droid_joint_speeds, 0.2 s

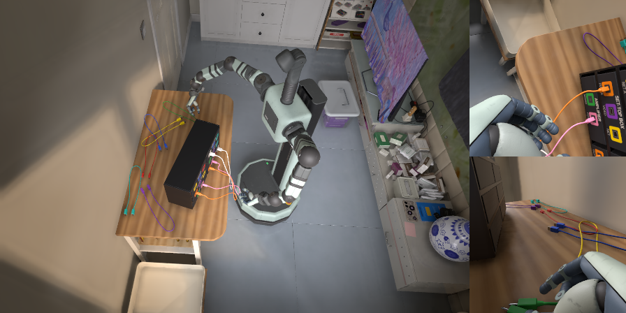R joints 60 76 87 64 23 -59 -75, 432 -416 55, -21 73 -65, 97 26 -1, 13, tips 13 22 104, 13 58 105, 5 37 62, -8 34 55. L joints 155 38 -41 120 -43 -22 52, 417 304 219, 28 -94 -19, -43 -30 86, 24, tips 12 -21 104, 18 -58 106, 3 -57 105, -10 -58 102. Torso joints 715. Base. Camera 807 932 1658, -25 -49 -83, -92 38 5

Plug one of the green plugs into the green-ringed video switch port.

[0.02, -0.05, -0.03, -0.07, 0.00, -0.05, -0.05, 0.84, 0.000, 0.000, 0.000, 0.000, 0.000, 0.000, 0.000, 0.000, 0.000, 0.000, 0.000, 0.000, 0.00, 0.00, 0.01, 0.00, 0.00, 0.00, 0.00, 0.71, 0.000, 0.000, 0.000, 0.000, 0.000, 0.000, 0.000, 0.000, 0.000, 0.000, 0.000, 0.000, 0.000, 0.000, 0.000, 0.00]
